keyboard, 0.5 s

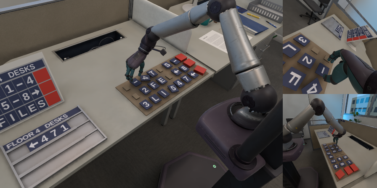R 41 733 826, 0 100 -1, -72 0 -69, 48, tips 15 15 124, 23 78 125, 7 78 125, -10 40 66, -21 39 59. Base. Camera 794, 7 72 69, 99 -10 0

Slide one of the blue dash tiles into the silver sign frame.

> f6
